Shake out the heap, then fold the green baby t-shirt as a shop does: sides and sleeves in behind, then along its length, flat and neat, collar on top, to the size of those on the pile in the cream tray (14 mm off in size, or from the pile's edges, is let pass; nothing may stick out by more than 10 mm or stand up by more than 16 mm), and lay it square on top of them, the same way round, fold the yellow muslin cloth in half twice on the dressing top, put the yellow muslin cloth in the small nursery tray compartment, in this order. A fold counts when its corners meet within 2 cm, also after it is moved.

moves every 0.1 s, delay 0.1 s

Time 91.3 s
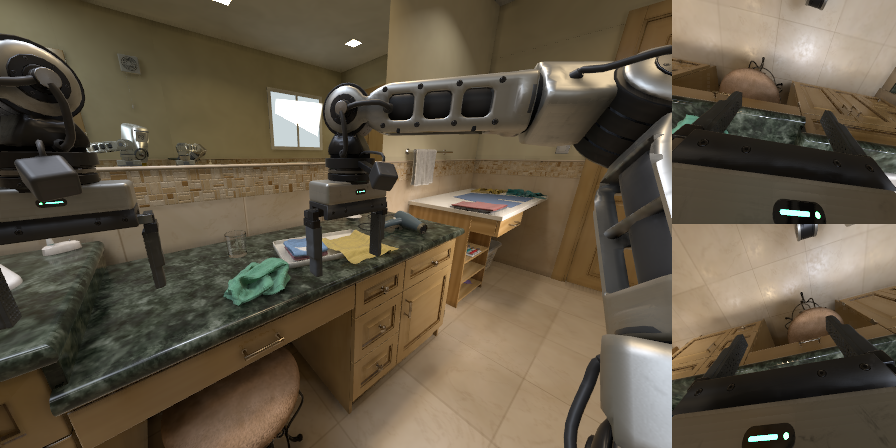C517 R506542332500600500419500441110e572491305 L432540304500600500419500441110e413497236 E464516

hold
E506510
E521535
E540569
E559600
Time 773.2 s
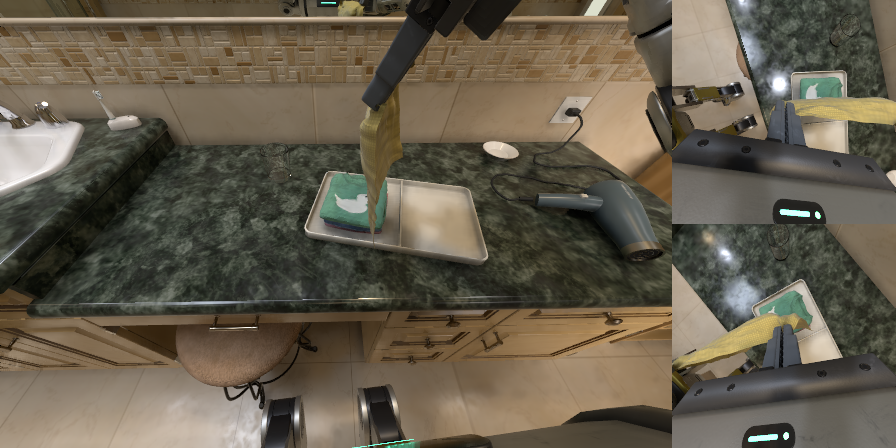C548 R528522355458588521546500589002e587519304 L510522310458588522546500589001e462479276 E494548

B500500574
B500500569
B500500562
B500500553
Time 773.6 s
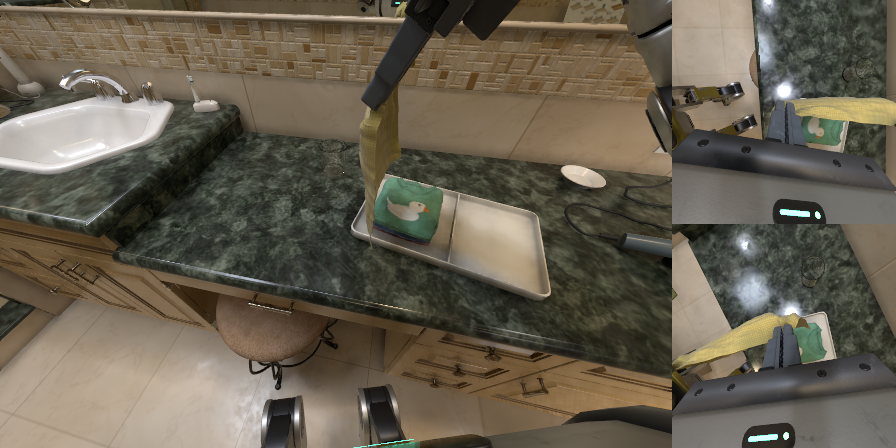C548 R528522355458588521546500589002e588519304 L510522310458588522546500589001e463479276 E494548

B500500543
L501500500 B500500532
R501499500 B500500520
hold
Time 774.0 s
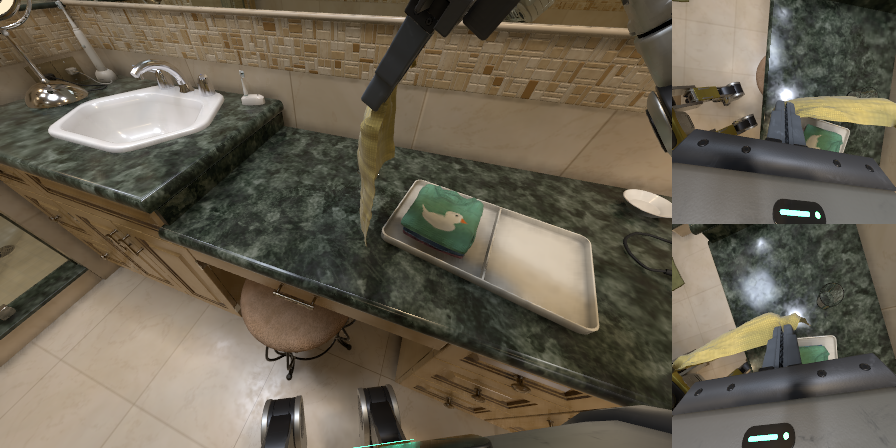C548 R528522355458588521546500589002e589519302 L510522310459588522546500589001e464479277 E494548

R502500499 L501500499
hold
hold
hold
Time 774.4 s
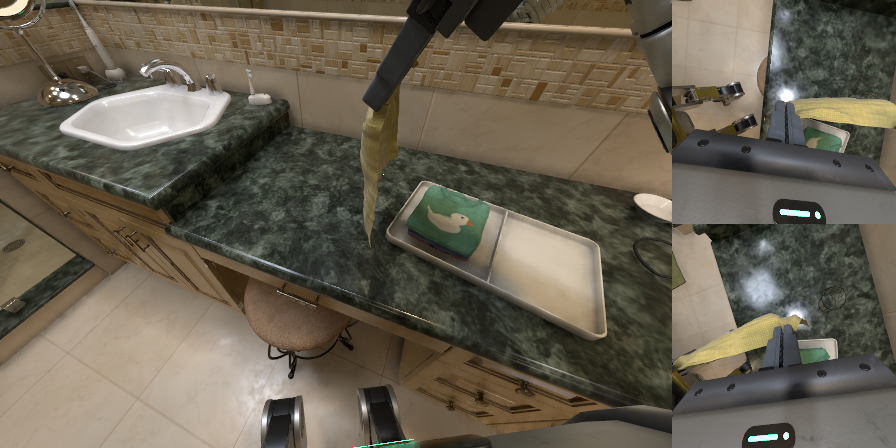C548 R529522355458588522546500589002e590519302 L510522310458588522546500589001e464479277 E494548

hold
hold
hold
hold
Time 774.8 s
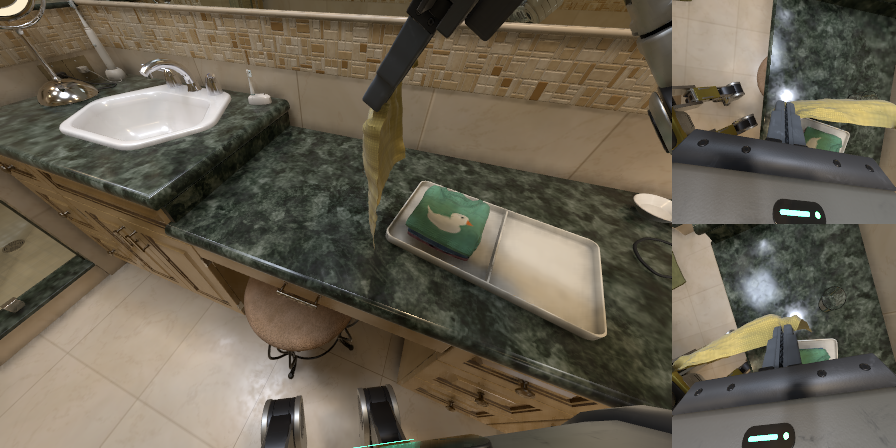C548 R529522355458588522546500589002e590519302 L510522310458588522546500589001e464479277 E494548

hold
hold
hold
hold
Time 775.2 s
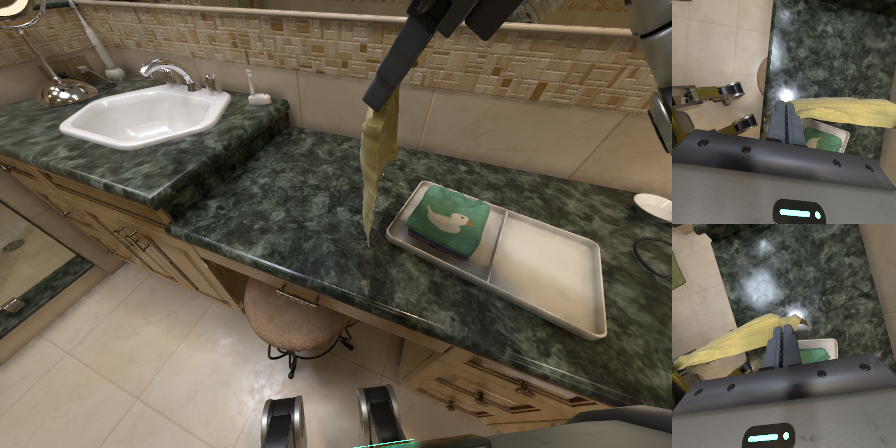C548 R529522355458588521546500589002e590519302 L510522310458588522546500589001e464479277 E494548

hold
hold
hold
hold
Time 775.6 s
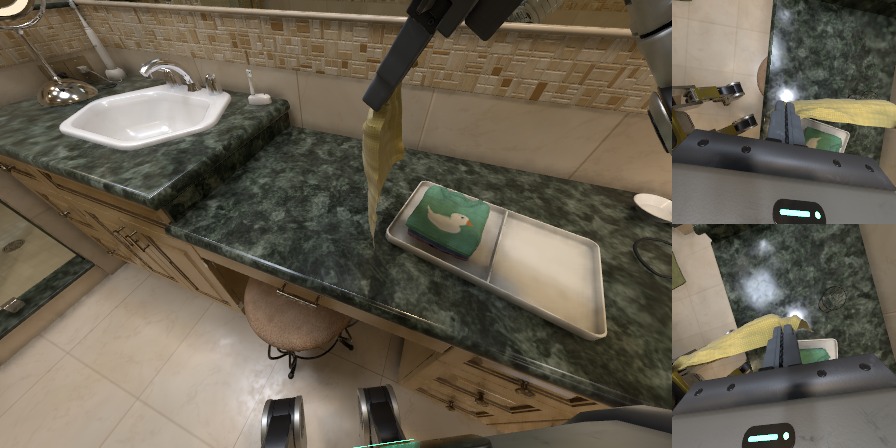C548 R529522355458588521546500589002e590519302 L510522310458588522546500589001e464479277 E494548

hold
hold
R500501500 L500501500
R498506501 L498506500e498498499
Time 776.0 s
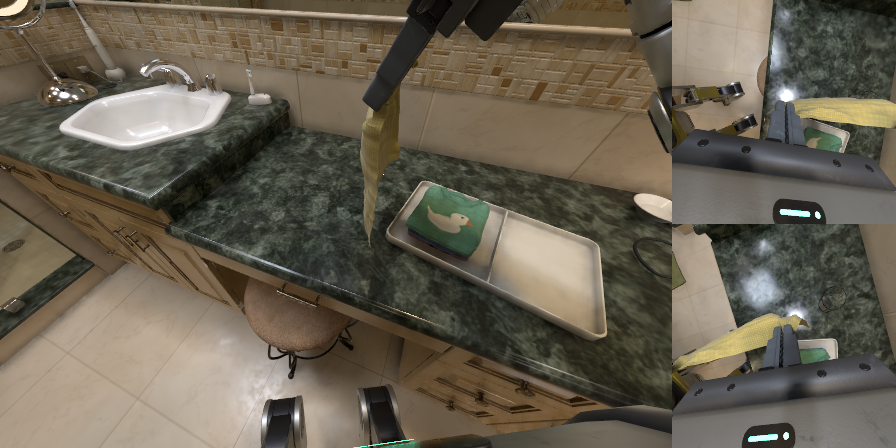C548 R529522355458588522546500589002e590519302 L510522310458588522546500589001e464479277 E494548

R495511501 L495512501e495498499
R493516502 L493516502e493497500
R492518502 L492518502e492499502
R492521502 L492520502
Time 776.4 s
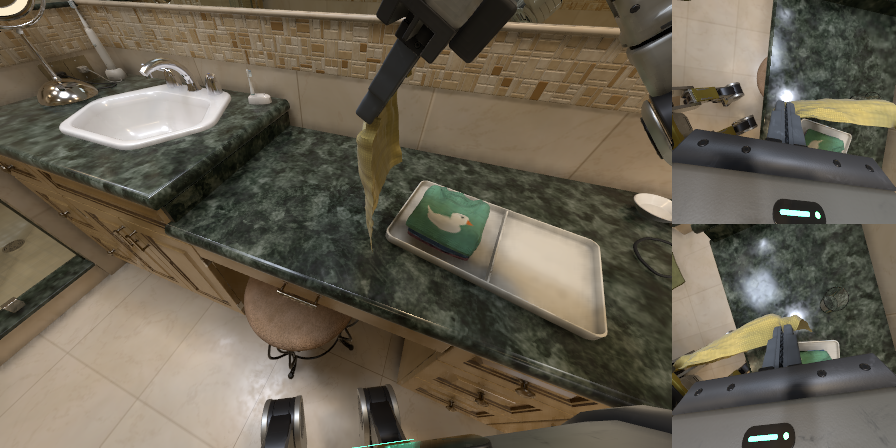C548 R526527355458588521546500589002e590523302 L508527311458588522546500589001e462478277 E494548

R491522503 L491522502
R491521503 L491522503
R491520503 L491520503
R491519503 L491519502
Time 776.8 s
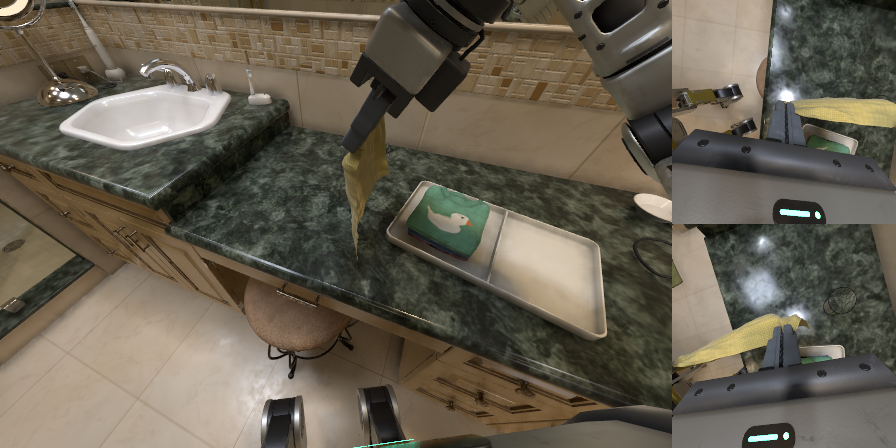C548 R523536356458588522546500589002e590527302 L504537312458588522546500589001e458480280 E494548

R491519502 L491519502
R491518502 L491518502
R491518503 L491517503
R490517503 L491517503
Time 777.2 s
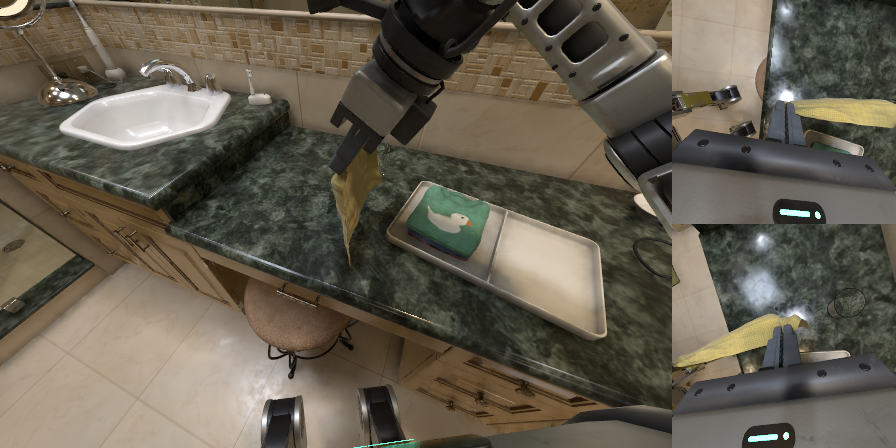C548 R519545358458588521546500589002e588531303 L500545313458588522546500589001e455482282 E494548

R490516504 L490516503
R489515504 L489514504
R489513504 L488513504
R488512505 L488512505
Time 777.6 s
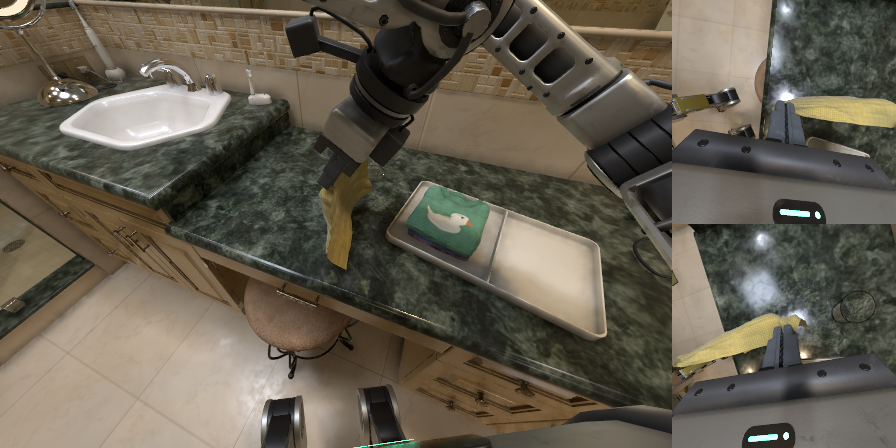C548 R514551359458588521546500589002e586534304 L496551314458588522546500589001e451484284 E494548

R487512505 L487512505
R486511505 L486511505499500500500
R486510506 L486511505
R486510506 L486511506
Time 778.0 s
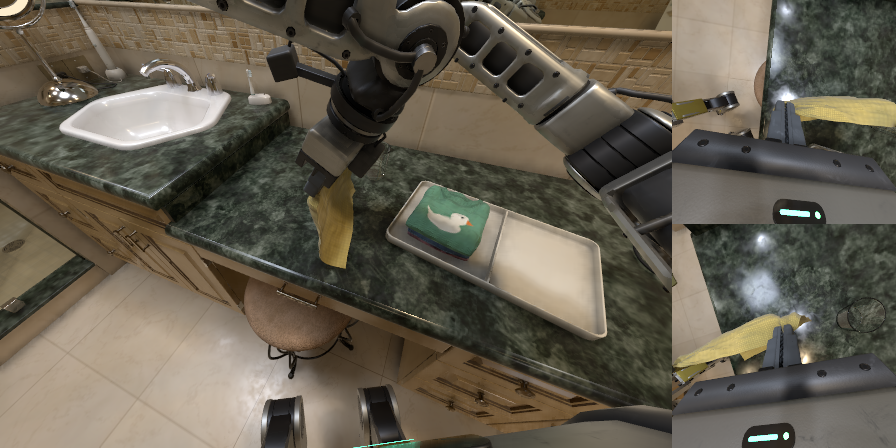C548 R509556361458588521546500589002e581536306 L490556317458588521546500589001e446486286 E494548

R486511506 L485511506
R485512506 L485511506
R484513506 L484512506
R483513506 L484513506e486509505
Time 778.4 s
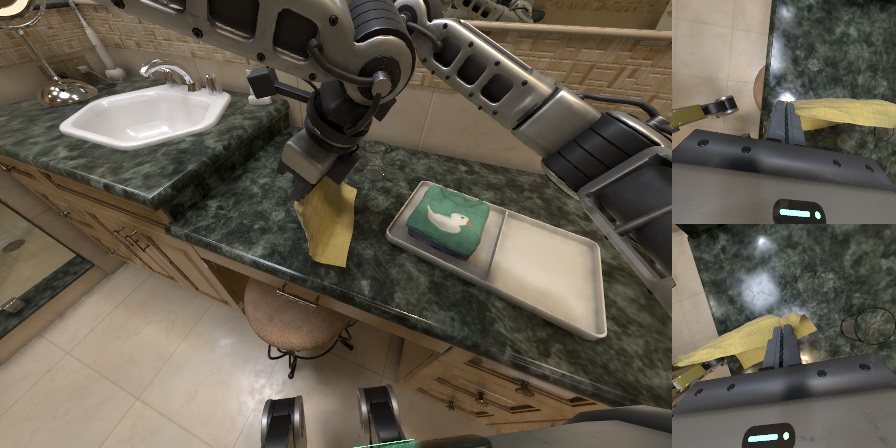C548 R502561364458588521546500589002e576537307 L484561319458588521546500589001e442488287 E494548

R483514507 L483514507e485510505
R483513508 L483513507e487508503
R485512507 L484512506
R487509505 L487510505
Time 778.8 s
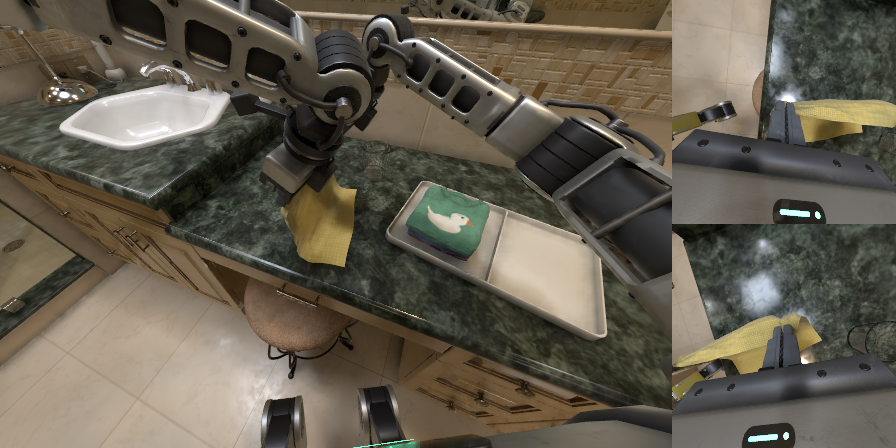C548 R495567367458588521546500589002e569539309 L476567322458588521546500589001e436491288 E494548

R490508504 L490508504
R494505502 L494504502
R498502501
hold
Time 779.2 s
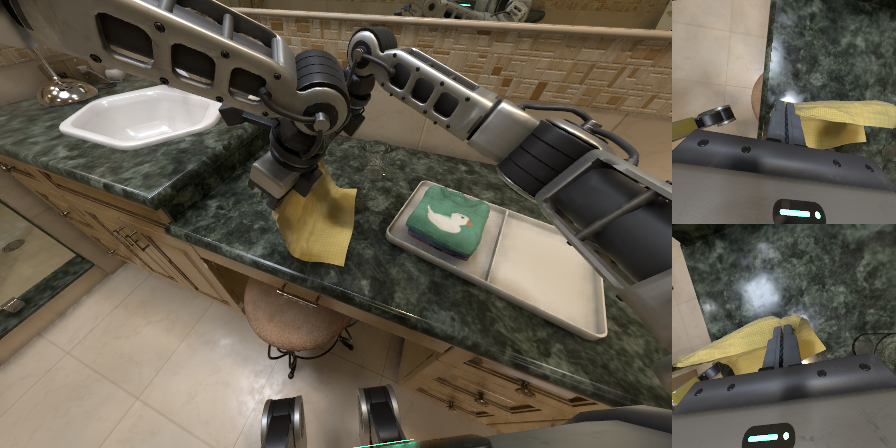C548 R491570368458588521546500589002e566539309 L473570323458588521546500589001e434492289 E494548

hold
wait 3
R496503501501501499500 L496504501
R491506502502501499500 L491507502
R487509503503501499500 L487510503500500499500
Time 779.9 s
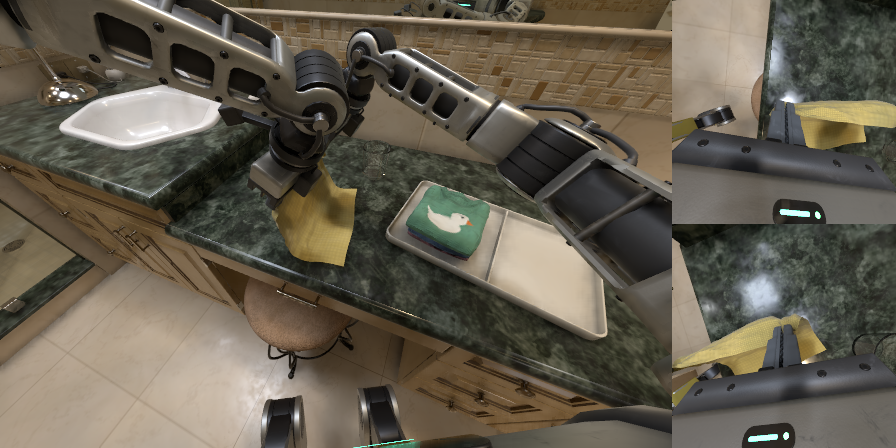C548 R490570369459588523546499589002e564539309 L472570324458588521546500589001e432493289 E494548

R486511504504501500500 L485511503
R485512505504501500500 L484512504499500499500
R484512505504501499500 L484512504499500499500
R484511504504501499500 L484512503499500499500
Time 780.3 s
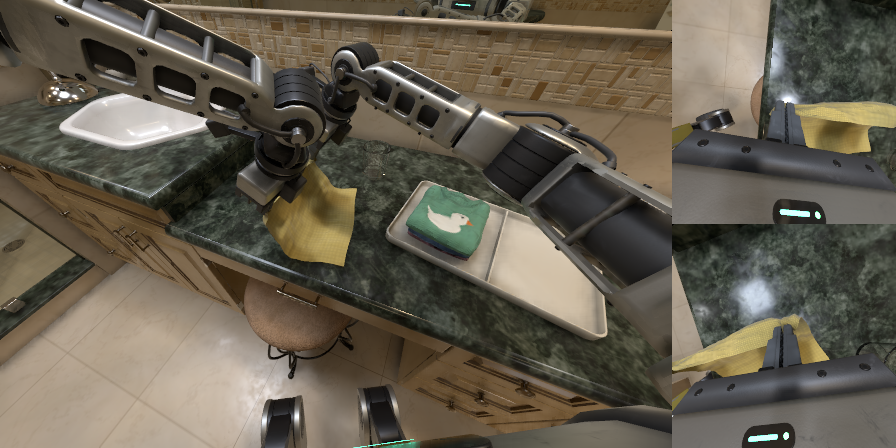C548 R484575370459587528547494588002e560541309 L465575325460589521546500589001e427495289 E494548

R485510504504501500500 L484512503499500498500
R486510505505501500500 L485510503
R486509504505501500500 L486509503499500498500
R487509504505501499500 L487509502499500498500
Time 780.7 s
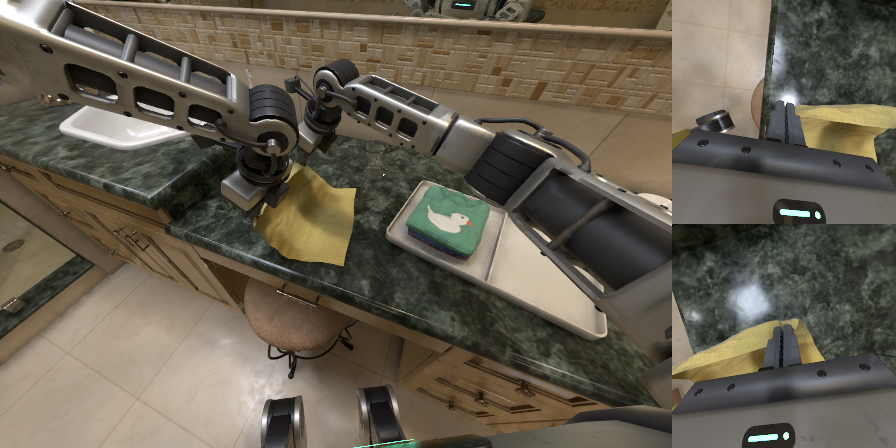C548 R477579372460585534549488587002e555543309 L459580327462590520546500589001e421498288 E494548

R487509504505501499500 L486510502499500498500
R487508503505501500500 L486509502499500498500
R487507503506501500500 L487508502498500498500
R488506504506502499500 L488507502498500498500
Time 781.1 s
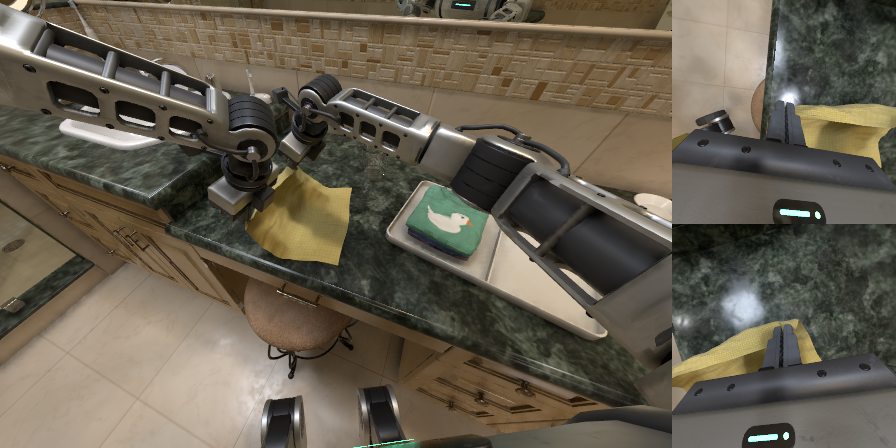C548 R472583373461583540550482585002e550544309 L453584328465592518546500589001e416500287 E494548

R488505503505501499500 L488507502499500498500
R489505503504501500500 L488506501499500498500
R490505503504501500500 L489505501
R491505503505501500500 L490505502499500499500
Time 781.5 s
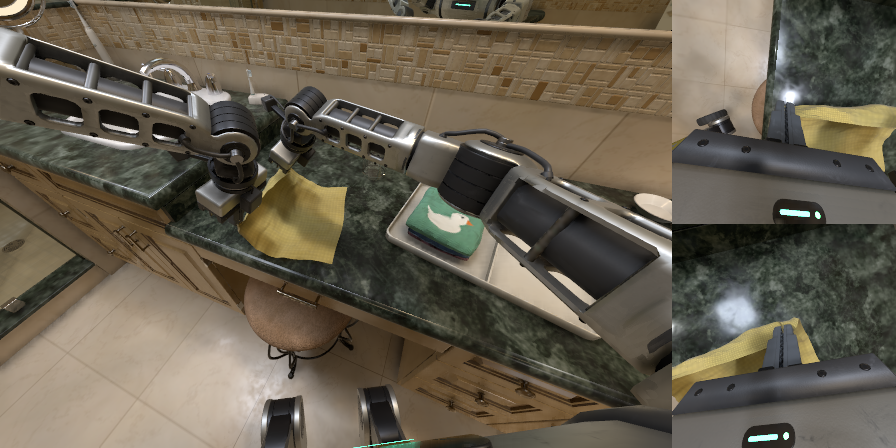C548 R467585375463580546551476583002e546545308 L448587329468593517546500589001e411502286 E494548

R491504503505501500500 L490505502499500499500
R492503502503501500500 L491503501499500499500
R494502502502501500500 L493502500499500499500
R497502502502501500500 L496501500
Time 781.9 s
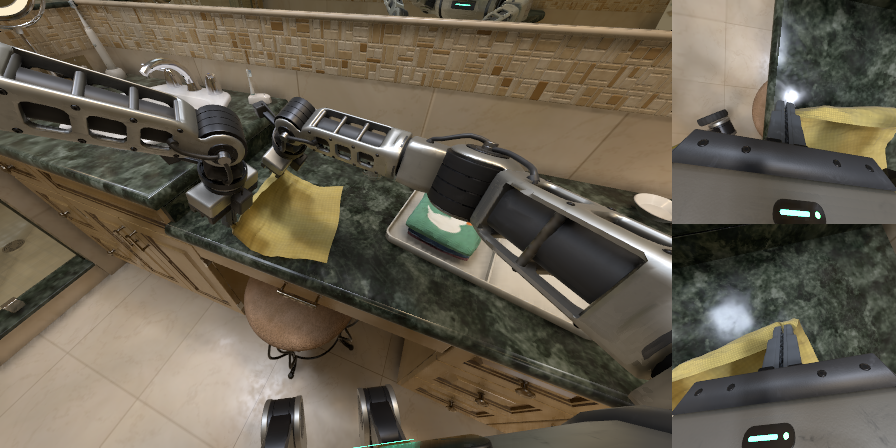C548 R463587375463578551552472581002e543546307 L444588330469594516546500589002e408503284 E494548

L499501500
R501500501
R501500501500500500500
hold
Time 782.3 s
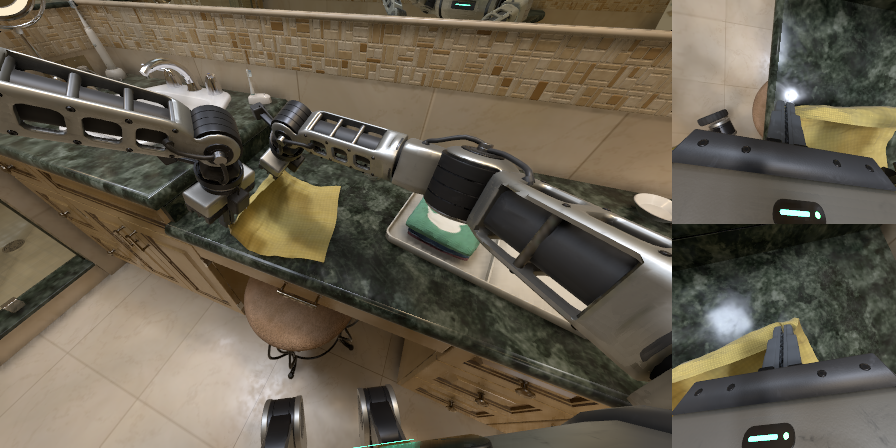C548 R462587376463577552552471580002e543546307 L444589330470594516546500589002e408504284 E494548

hold
R501498502499499500500 L502498500500499500500
R501496503498498500500 L504496500
R501494505498497500500 L506494501500499501500
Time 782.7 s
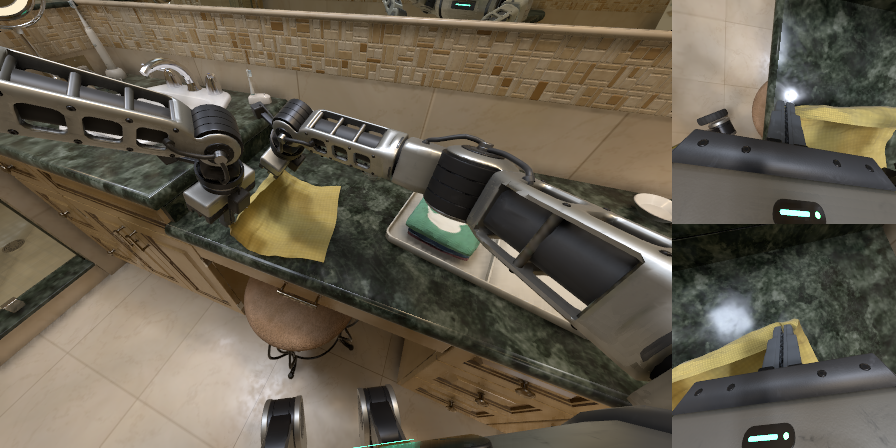C548 R462587376462578550551472582002e542545307 L444588330470594516546499589002e408503285 E494548

R501494506497496500500 L507493501500499502500
R502494506496495500500 L508493501500498502500
R502493506496495500500 L509493501500498501500
R502493506496495500500 L510493501500498501500
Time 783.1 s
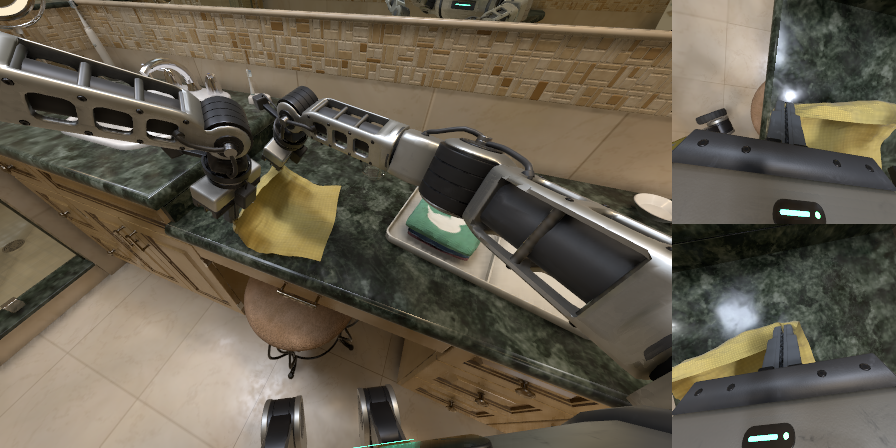C548 R462584378459581543545477586002e540543307 L448585331468593516544500590002e412502286 E494548

R502494506496495500500 L510493501
R504494505496495501500 L513494500500499502500
R508494504496495501500 L516494499501499502500
R512495502496495501500 L520494498501499502500
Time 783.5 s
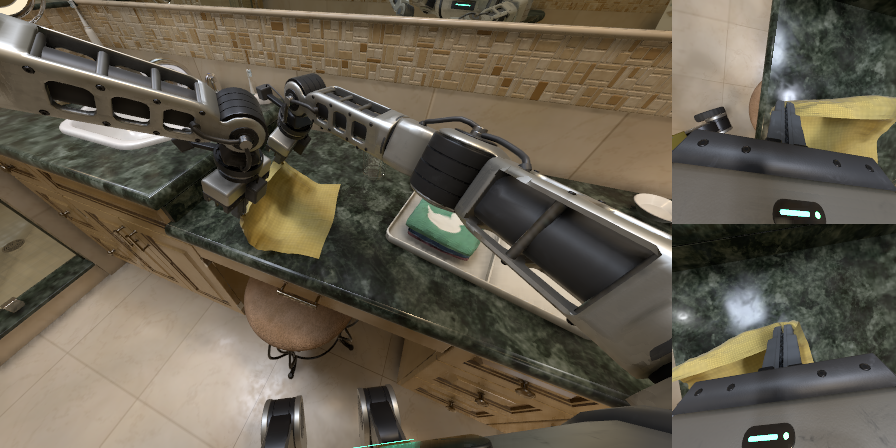C548 R464582380455583534538483591002e537540307 L453583332465592517542500591002e417501288 E494548

R515495500496496501500 L521494498500499503500
R517496500496496500500 L522496498500499503500
R517497500496496500500 L522497497501499502500
R516499500497497501500 L521499497501499502500
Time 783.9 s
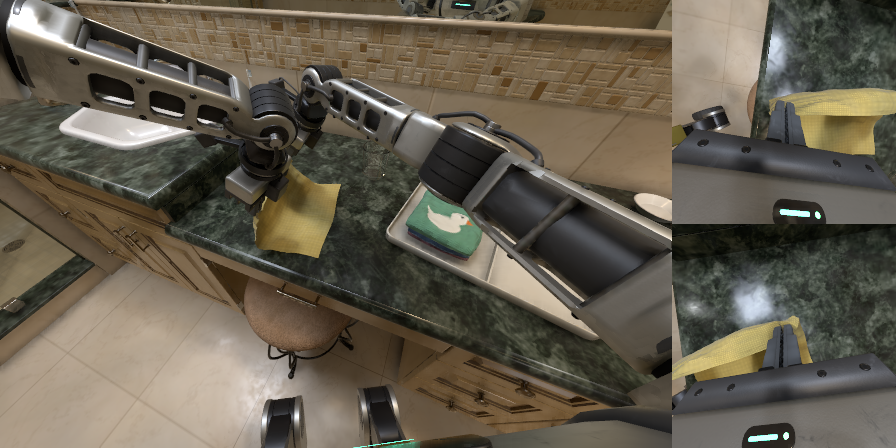C548 R471581379453584526533489594002e540539308 L461581331462591517541500591001e425500291 E494548

R517501500497497501500 L520501497500500502500
R517503500497497501500 L519503497500500502500
R517504499497497501500 L518503497501499502500
R516505499497498501500 L518504497501499502500
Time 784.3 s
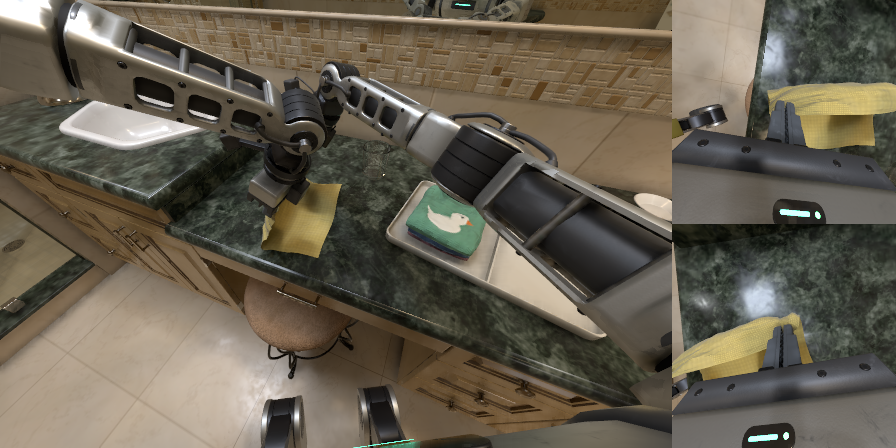C548 R477582379451585520529494596002e546541309 L469582330459589518540500592002e433501293 E494548

R516505499498498501500 L518505497500499503500
R516506499498498501500 L518507497500499503500
R517508498 L518509496501499503500
R516511498498499501500 L517511496501499503500
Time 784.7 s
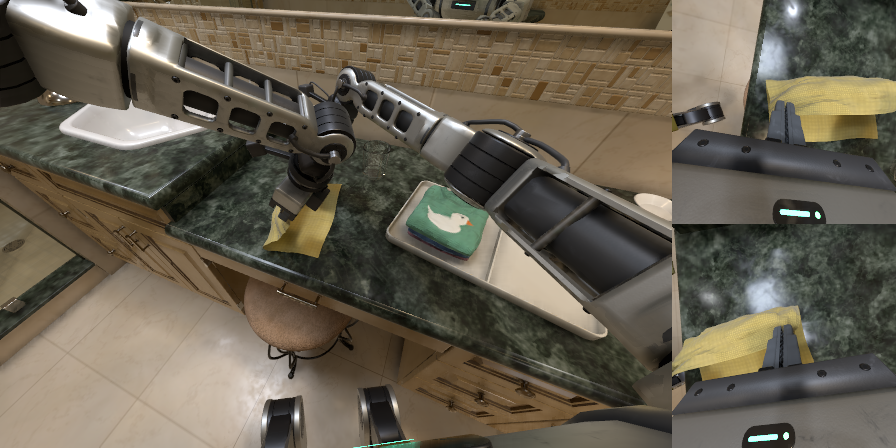C548 R484585378450585516527498596002e551543309 L476585329455587519539500592001e441504295 E494548

R516512498 L516511496501499503500
R514511498499498500500 L514510497501499503500
R511508498 L512508497
R506504499 L507505498500500501500
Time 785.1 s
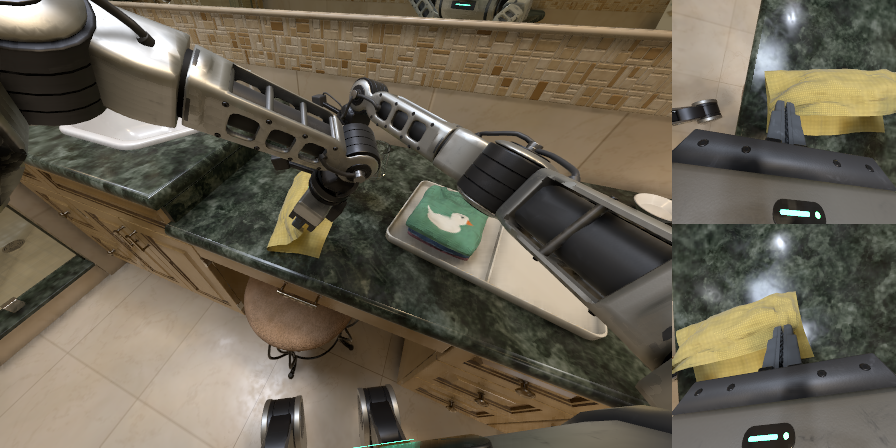C548 R490589377449585513525499597002e556546308 L482589329452585520538500593001e449507296 E494548

R502501500500500501500 L503502498
R500500500
L501500499500500500500
hold
hold
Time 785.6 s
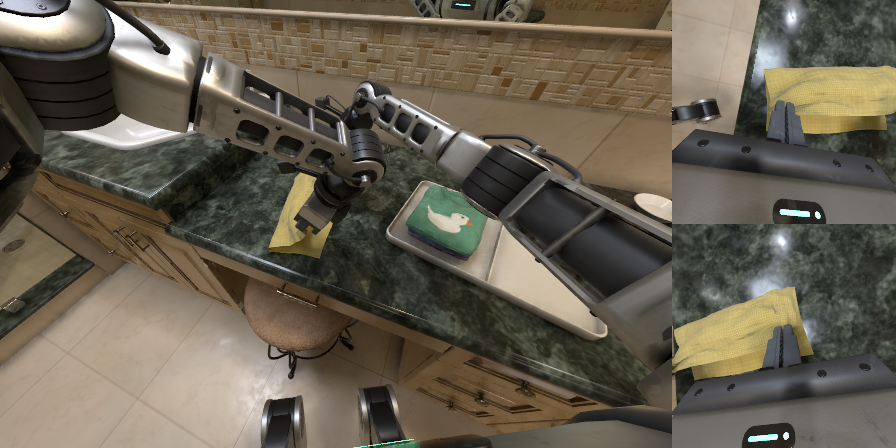C548 R490590377449585513525500597002e556547308 L482590328451585520538500593001e450508296 E494548

R503503500500499500500 L503503499500499501500
R506507500500498501500 L505507499500497502500
R509510500500497501500 L507510499501496503500
R510511500500497501500 L507511499501496503500
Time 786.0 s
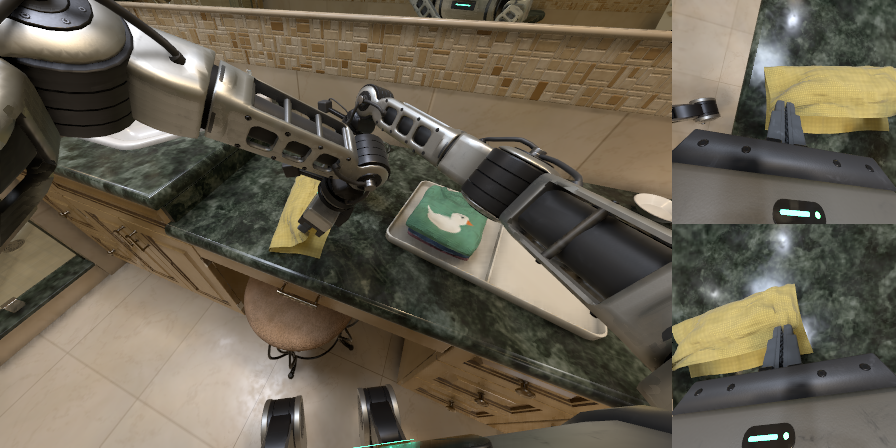C548 R493592377448584512522500598002e557548308 L484592328448583519535500594001e453510296 E494548

R509511499501498501500 L508512498501497502500e511515502
R508513499501498501500 L508513499500497501500e506520503
R508514499 L507514499500498501500e507521503
R507514499500500500500 L506514499e504519502
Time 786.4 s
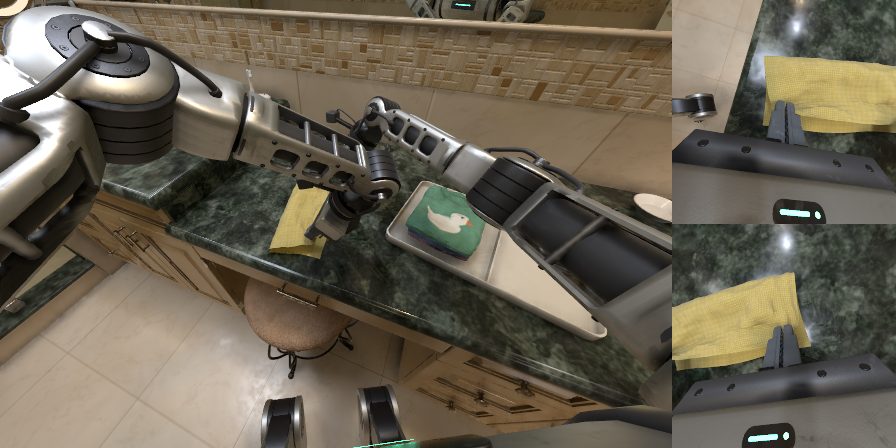C548 R496598376446584511519500598002e560551307 L487598328446582517531500595001e457518297 E494548

R506513499 L505513498e503518502
R505512499 L504512498e501514501
R503510500 L503510499e501509500
R502508500 L502508500
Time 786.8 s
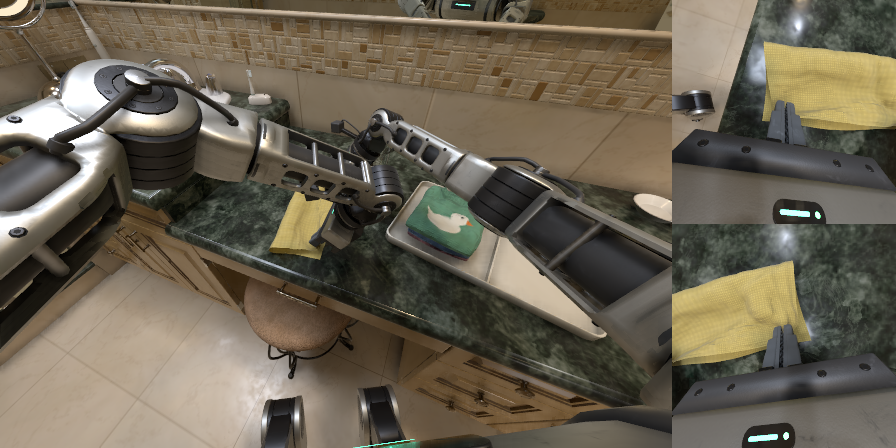C548 R498603376447584511520500598002e561553306 L489603328446582518531500595001e458524298 E494548

R501505500 L501506500
R501504500 L500504499
R501504500 L500504499
R500504500 L500504500
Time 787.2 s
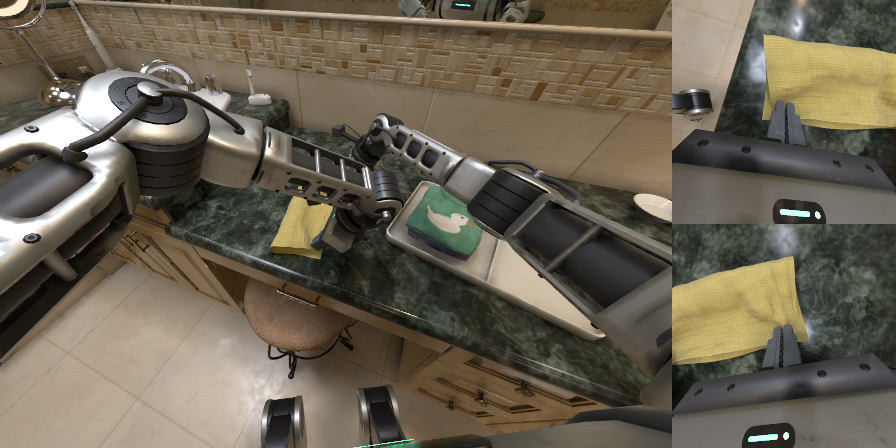C548 R499605376446584511520500598002e561554306 L489605328445582518531500595001e459526298 E494548

hold
R500501501
hold
hold
hold
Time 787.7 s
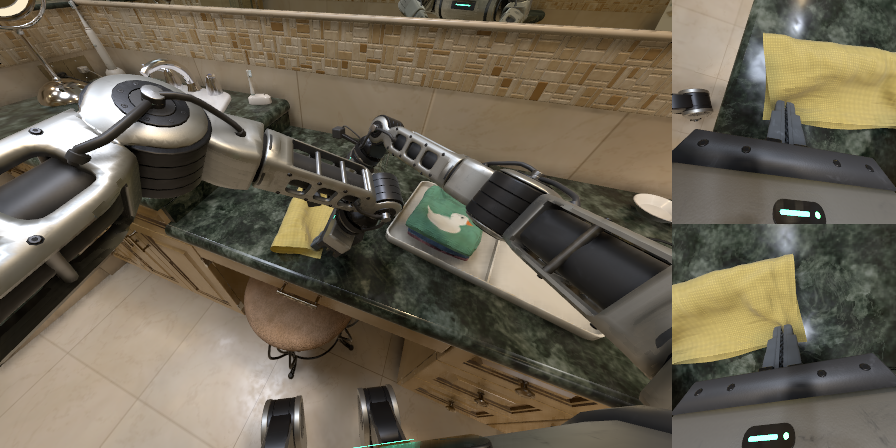C548 R499606376447584511520500598002e561554306 L489605328445582518531500595001e459526298 E494548

R501500500 L501500499
R503500500
R504500500 L502500500
R504500500500500500506 L502500500500500500506
R503501502 L501501498
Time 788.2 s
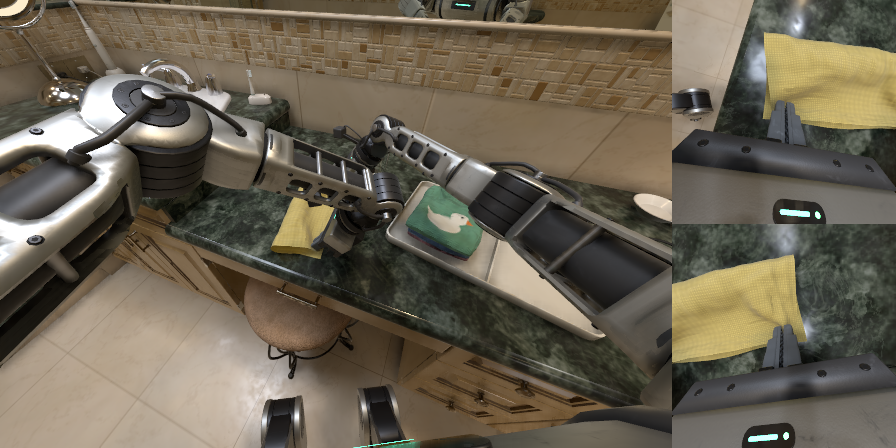C548 R500605376447584511520500598002e562554306 L489605328445582518531500595003e459526298 E494548

R501501503500500500508 L499501497500500500509
R500501504 L498500497
R500501504500500500507 L498500496500500500507
R501500504 L499500496
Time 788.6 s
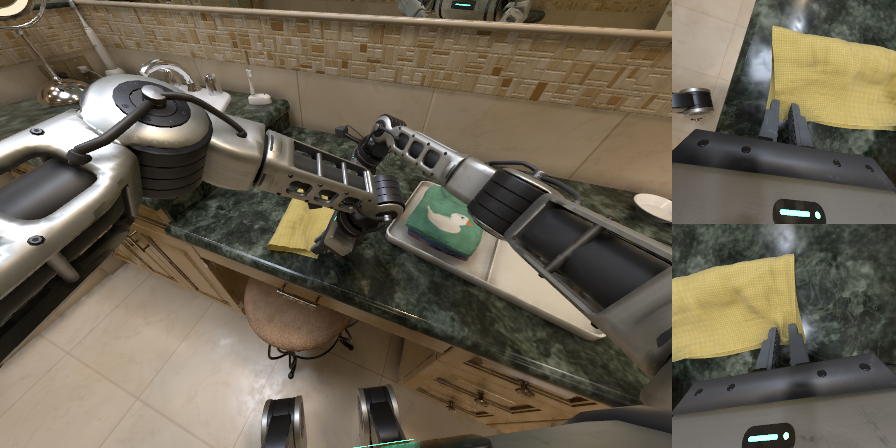C548 R501606377447584511520500598021e560554306 L489606326446582518531500595021e459526298 E494548

R501499504500500500507 L499500496500500500507
R501500505 L498500496
R501500504500500500506 L498500496500500500506
R500500503 L499499497
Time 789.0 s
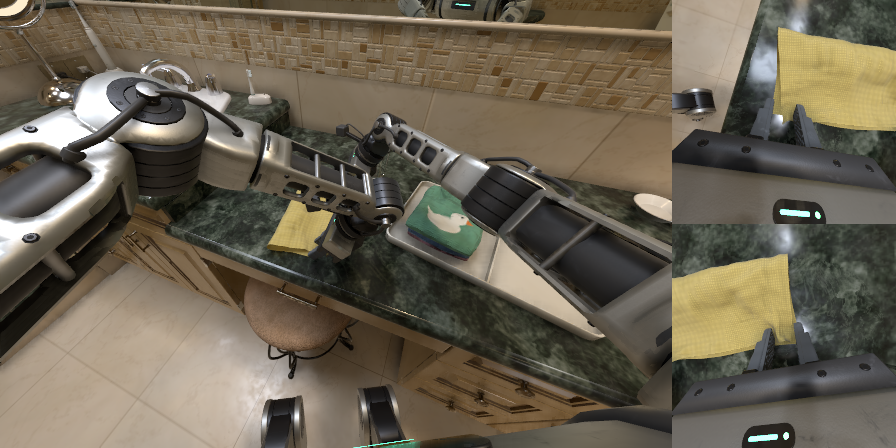C548 R501606379447584511520500598034e557552307 L488606324446582518531500595034e458525298 E494548

R500499503500500500503 L499498497500500500503
R499497502 L498497498
R498494501500500500503 L498494498500500500503
R497491501 L497490499
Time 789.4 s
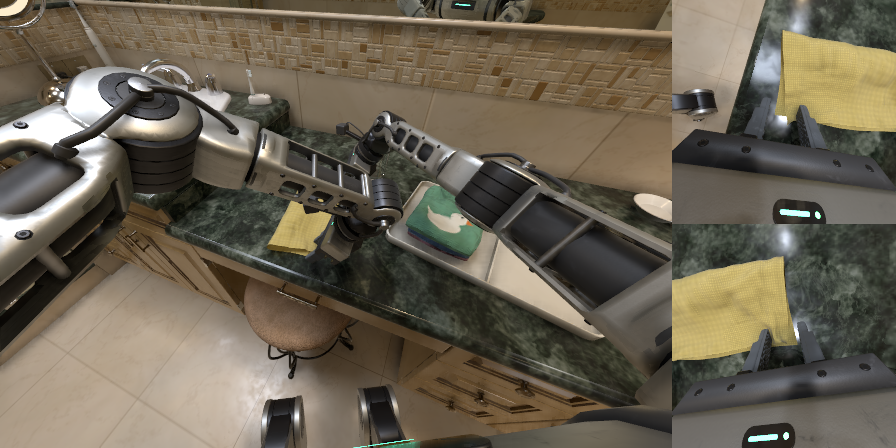C548 R501605380446584511520500598040e556551307 L488605323446582518531500595040e457524298 E494548

R496488501500500500504 L496488499500500500504
R494486501 L494487501
R493486501500500500506 L494487502500500500506
R487487498501500500500 L491487506
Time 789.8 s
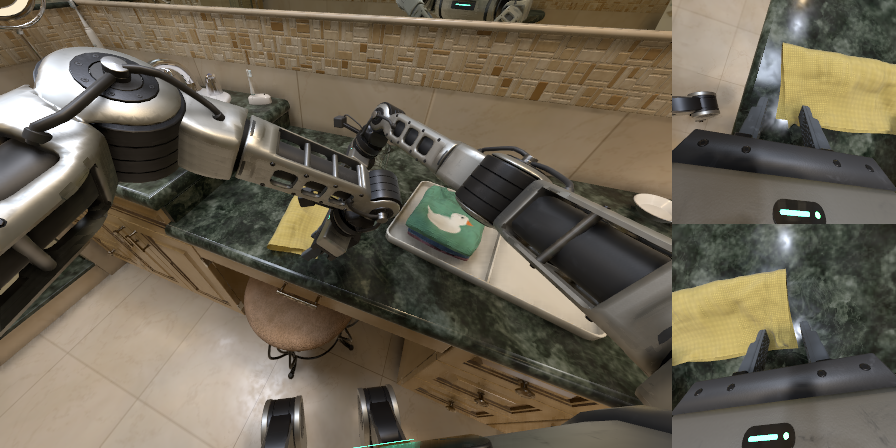C548 R499599381446584511520500598050e555548308 L486599323446582518531500595050e453520298 E494548

R481488494502500499507 L488488511499500499507
R474488489503501499500 L484489517
R469488486503501499505 L481490521500500498505
R471490486503501500500 L482491521500500498500
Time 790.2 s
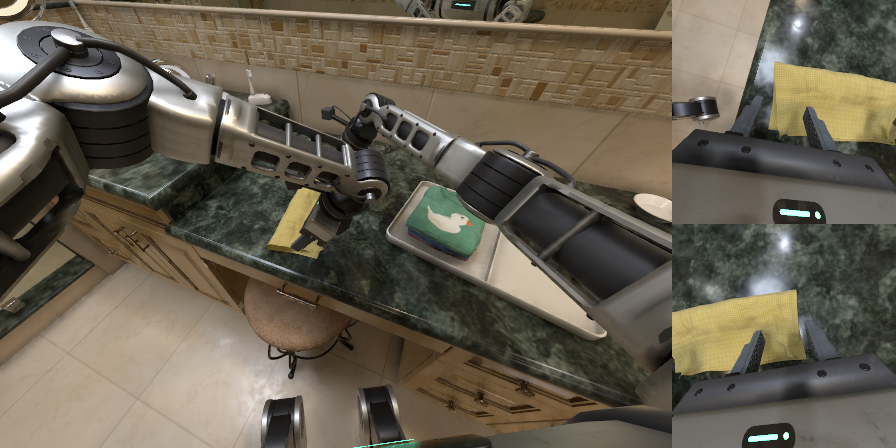C548 R490594377447584514520497598062e556549308 L480594329447583517531500595062e447517298 E494548

R476492489503501500500 L485493517
R487496493 L492496509
L497499503500500500500
R499500500
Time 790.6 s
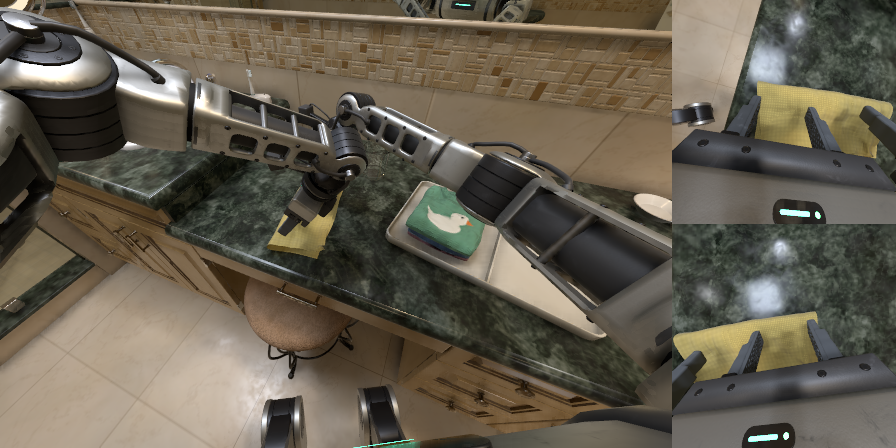C548 R482591373448584517521493597062e555549308 L475592335448584517531500595062e444516298 E494548

hold
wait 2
L501500500
hold
hold
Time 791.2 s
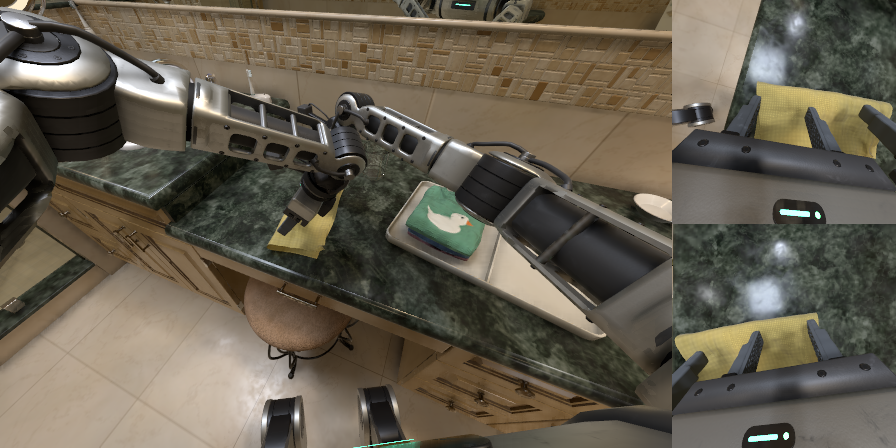C548 R481592373448584517521494597062e555549308 L475592335448584517531500595062e444516298 E494548

hold
R506501502499500500492 L505501497500500500492
R513502503498500500481 L509502494500500501482
R518503504497501501500 L512502492500500502500
R519504504496501501493 L513502492501500502492
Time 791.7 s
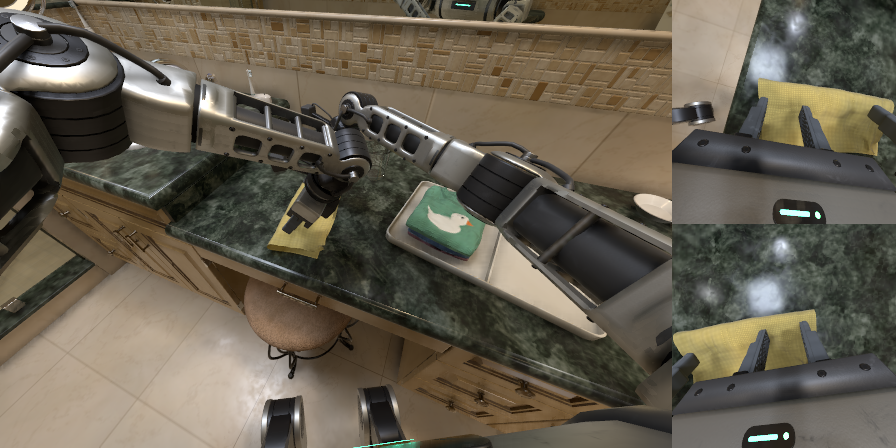C548 R485592374448584515521495598043e557549308 L478592333447583517531500595044e447516298 E494548

R519504505497501501500 L514503492
R518504505498501500496 L514504492500500501494
R518507503498501500500 L513506493500500501500
R516509503499501500500 L513508494500500500496
